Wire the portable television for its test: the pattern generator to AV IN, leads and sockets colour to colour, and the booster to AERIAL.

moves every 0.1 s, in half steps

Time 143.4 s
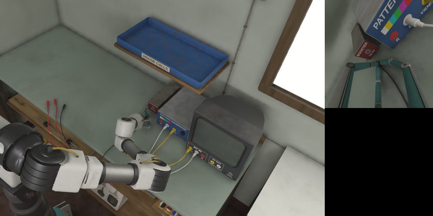C548 R505817519533560573476580445009t500492698i511504699m488504699e513741388

R497498499t500498500i502501500m499501500
Rt500497500m498502500
Rt500496500i503502500m498502500
hold
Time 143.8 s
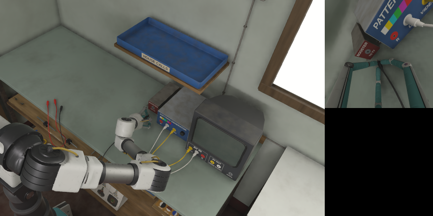C548 R505817519533559573476580446015t500488698i514505699m486505699e513741388

Rt500498500
Ri501501500m499502500
R497496499
R495488496i501502500m499502500
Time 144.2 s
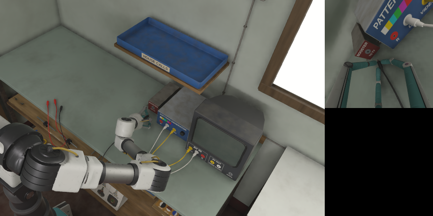C548 R505816519533560573476580446017t500487698i515506699m486506699e513741388

R493478490500502500500
R488474486500506500500t500499500
R479474482498514501500t500498501
R470478477498522501500t500497501i500501500
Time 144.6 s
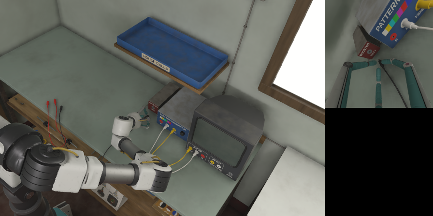C548 R503813516536560571473580446019t500485698i515507699m485507699e514740387

R461480473496528502500m500501500
R460484471496530502500m500501501
R461484473496530502500t500499501e481514528
R470488477496524502500
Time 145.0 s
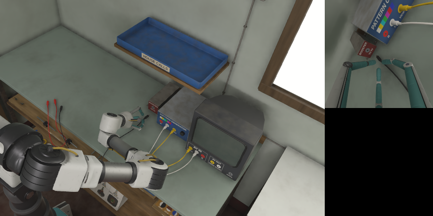C548 R497810511547562563462578451021t500483699i515508699m485508700e511743391

R475490484498518501500
R485492490497512499500
hold
hold
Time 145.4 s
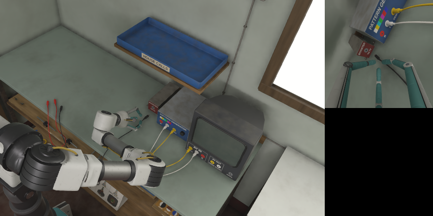C548 R495809509551563559459578452021t500483700i515508699m485508700e509744394

hold
hold
hold
hold
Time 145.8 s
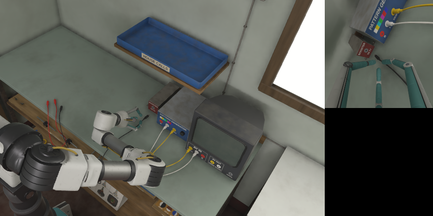C548 R495809509551563559459578452021t500483700i515508699m485508700e508744394

hold
hold
hold
hold
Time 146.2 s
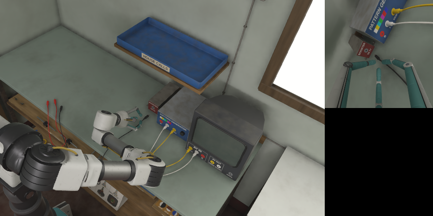C548 R495809509551563559459578452021t500483700i515508699m485508700e508744394

R504502507504502498500
R510506515508502494500
R518512525512502489500
R523516531516502487500
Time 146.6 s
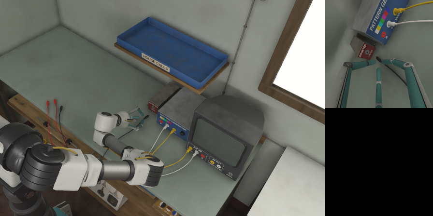C548 R498811512554558561462582457021t500483700i515508699m485508700e507746395

R526520532514502488500
R524524528510502490500
R515524519
R507522510
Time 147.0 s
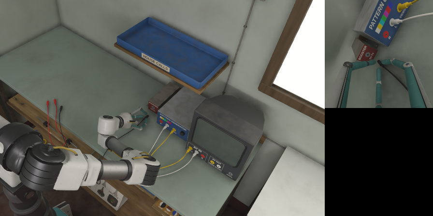C548 R502815517558551563466586462021t500483700i515508699m485508700e504749397

R502520504502500499500
R498516501
R497512499i500501501
Ri500503501m499503500
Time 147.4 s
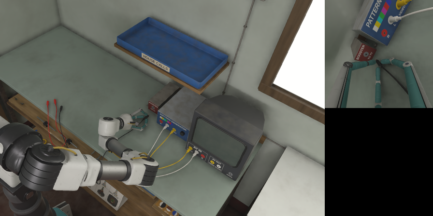C548 R503817517558550564466586463019t500483700i515505699m486505699e503750397

Rm499505501
Rt500504500i498504501m502503501
Rt500503499i498503500m502503500
Rt500506498i493500499m506500499
Ri493500499m507500499
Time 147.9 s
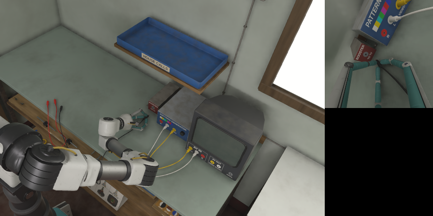C548 R503817517558550564466586463012t500487699i512503698m488503698e503750397

Rt500504499
hold
Rt500502500i497501500
R497500499i496501500m504501500
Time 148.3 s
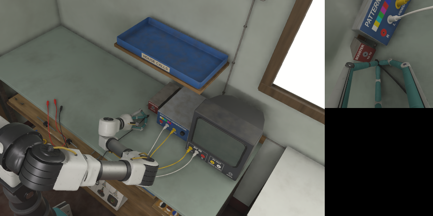C548 R503817517558550564466586463006t500490698i509502698m491502698e503750397

R497496499t500502500
R497490499i496501499m504501499
R497484499
R497472499
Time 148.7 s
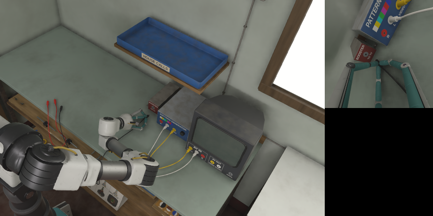C548 R503816517558551564466586462005t500492698i509503698m492503698e503750397

R497464499
R497460499
R497462499
R497472499
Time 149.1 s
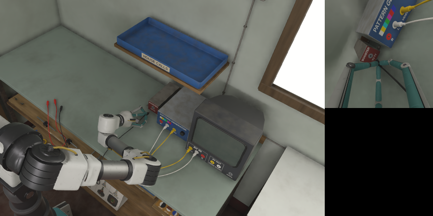C548 R503810517558551564466586462005t500492698i509503698m492503698e505748397

hold
hold
hold
R505496504500496500500t500501500i496499499
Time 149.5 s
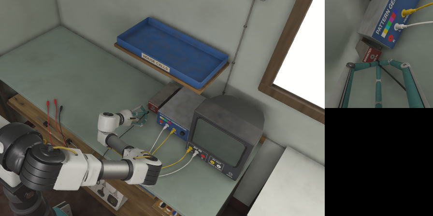C548 R503809517558551564466586462005t500492698i509503698m492503698e505747396

R510494510502492499500m504499499
R519490515502486499500
R521490518502484499500
R521490518500486500500
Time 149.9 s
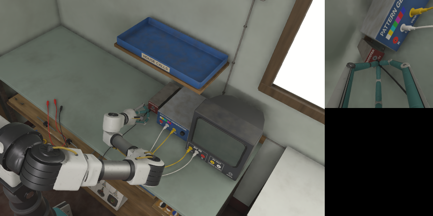C548 R506808520553550568469587460004t500492698i509503698m492503698e508745395

R516494517
R509496513500496500500
R505498509
R501500506
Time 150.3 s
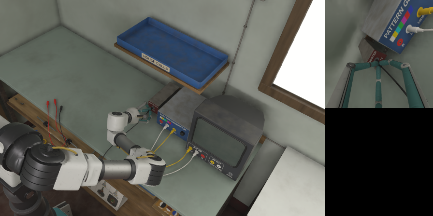C548 R508807522551550570470586460004t500492698i509503698m492503698e509744395

R498502505
R498502505
R501500506
R504496507
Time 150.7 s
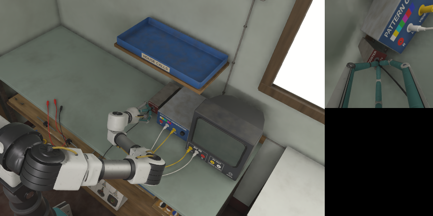C548 R508808523551550570470586460004t500492698i509504698m492504698e508744395

R507494510e504492507
Re504492507
Ri496497499
hold
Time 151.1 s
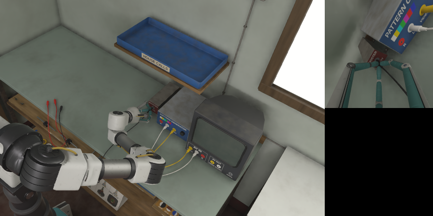C548 R508808524551551570470586459005t500493698i508506698m492505698e509743396

hold
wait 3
R500496500
R495496496i496497499
R491496491
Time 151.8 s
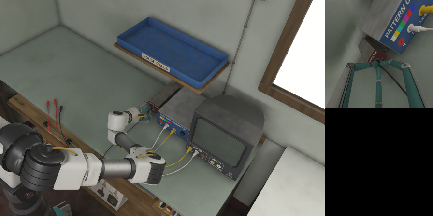C548 R508808523551551570470586459005t500493698i508505698m491504698e509743396

R487498489
R485498485
R484498483
Ri497499499
